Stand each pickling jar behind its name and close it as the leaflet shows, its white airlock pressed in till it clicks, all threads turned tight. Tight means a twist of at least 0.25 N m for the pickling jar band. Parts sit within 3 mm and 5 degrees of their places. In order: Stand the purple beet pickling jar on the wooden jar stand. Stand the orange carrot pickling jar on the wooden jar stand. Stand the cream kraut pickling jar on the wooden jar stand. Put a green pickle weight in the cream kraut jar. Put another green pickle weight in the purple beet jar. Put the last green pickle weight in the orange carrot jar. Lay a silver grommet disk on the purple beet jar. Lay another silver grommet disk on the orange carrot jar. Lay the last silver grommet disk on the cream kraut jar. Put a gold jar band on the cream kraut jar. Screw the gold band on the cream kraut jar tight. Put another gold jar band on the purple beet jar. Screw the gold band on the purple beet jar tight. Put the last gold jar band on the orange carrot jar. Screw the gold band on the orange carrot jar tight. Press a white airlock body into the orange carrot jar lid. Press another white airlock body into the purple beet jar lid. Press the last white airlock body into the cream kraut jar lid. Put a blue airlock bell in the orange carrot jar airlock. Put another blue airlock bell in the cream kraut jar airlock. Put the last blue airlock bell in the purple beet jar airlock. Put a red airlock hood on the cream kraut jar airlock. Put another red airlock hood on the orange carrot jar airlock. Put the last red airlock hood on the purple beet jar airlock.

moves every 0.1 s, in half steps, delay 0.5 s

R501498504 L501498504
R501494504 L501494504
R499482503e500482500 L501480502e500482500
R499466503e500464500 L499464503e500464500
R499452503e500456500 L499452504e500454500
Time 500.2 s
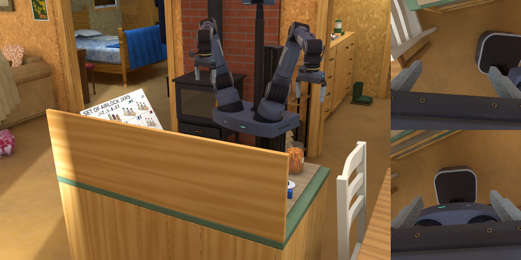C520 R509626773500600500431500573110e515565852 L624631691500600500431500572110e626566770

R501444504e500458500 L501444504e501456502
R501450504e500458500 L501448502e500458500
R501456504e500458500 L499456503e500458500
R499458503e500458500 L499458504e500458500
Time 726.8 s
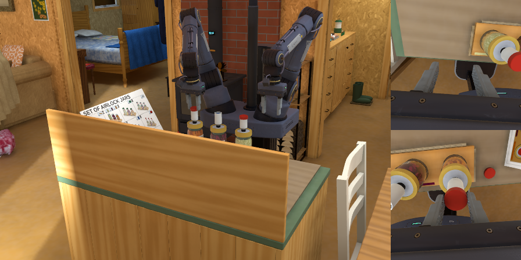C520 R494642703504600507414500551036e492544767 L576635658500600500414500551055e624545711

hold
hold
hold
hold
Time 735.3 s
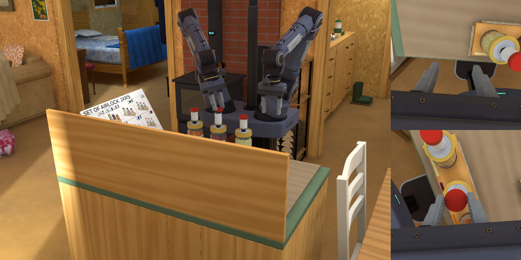C520 R522638686521595479428500430036e489545766 L576635658500600500414500551055e624545711

R497502506500500500500
R497502506496500498500
R496504505490500490500
R498504504483500482500
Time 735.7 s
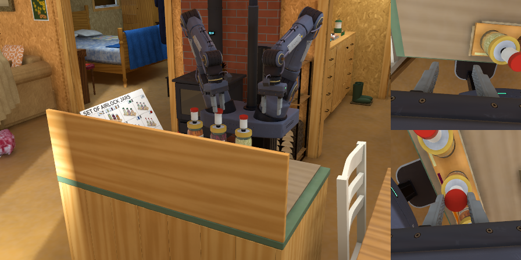C520 R522639686510599490428500430036e493546758 L576635658500600500414500551055e624545711

R499506503479500480500
R501506502481500483500
R501508502
R501506502
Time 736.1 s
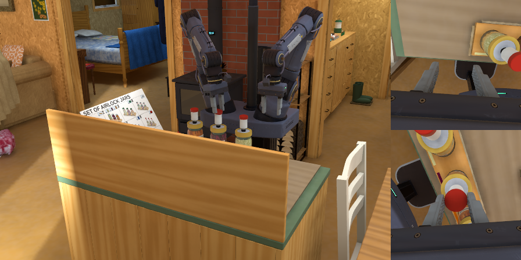C520 R522641686511599489428500430036e493546758 L576635658500600500414500551055e624545711

R501504502
R501498502
hold
hold
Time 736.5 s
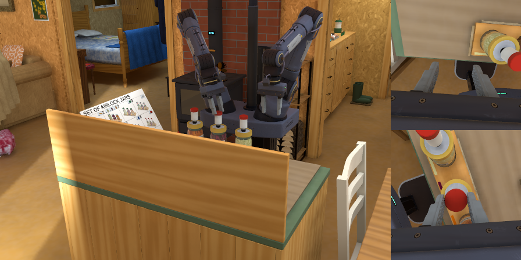C520 R521642686523594476428500430036e489546764 L576635658500600500414500551055e624545711

hold
hold
R499500503
R499500503500500500518
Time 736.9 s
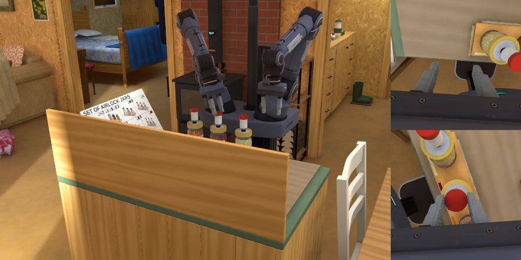C520 R522642686523594476428500430036e488546764 L576635658500600500414500551055e624545711

hold
hold
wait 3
R501486502 L511490503
R501464502 L529472506
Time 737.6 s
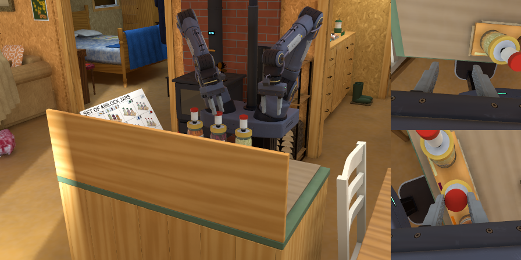C520 R522642686523594476428500430036e488546764 L576635658500600500414500551055e624545711

R497444511 L547456510
R492438526 L558446513
R486438540 L562442511
R481440555 L563440510
R476442562 L556448509
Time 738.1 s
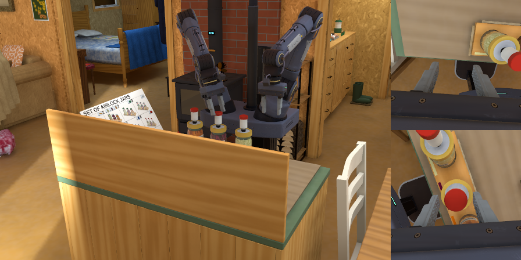C520 R521642686523594476428500430054e488546765 L576635658500600500414500552055e624545712

R477444564 L544458509
R478450559500500500500 L529472506
R481460548 L514486504
R487474530
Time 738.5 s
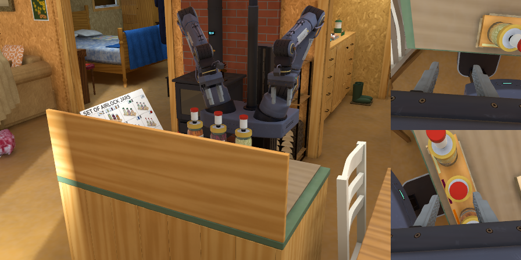C520 R520631689523594476428500430054e489544775 L586626659500600500414500552055e629545723

R495488515 L500500500
hold
hold
hold
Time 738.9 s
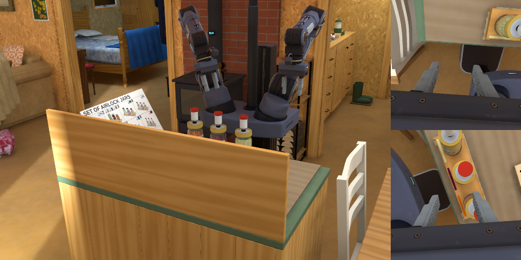C520 R515618703523594475428500430054e490544793 L598615661500600500414500552055e632545730

hold
hold
hold
hold
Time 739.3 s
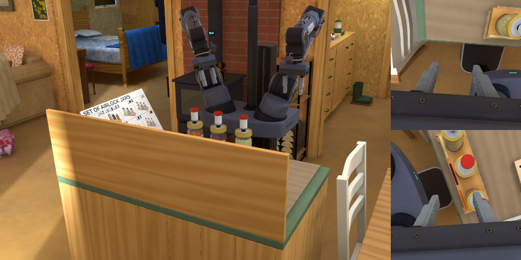C520 R513614707523594476428500431054e490545798 L598615661500600500414500551055e632545730

hold
hold
hold
hold
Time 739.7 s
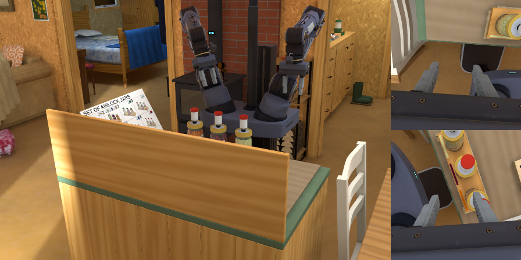C520 R514614707523594476428500430054e490545798 L598615661500600500414500551055e632545730

hold
hold
hold
hold
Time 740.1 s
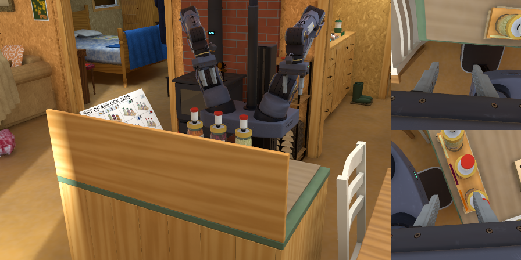C520 R514614707523594476428500430054e490545798 L598615661500600500414500551055e632545730

done
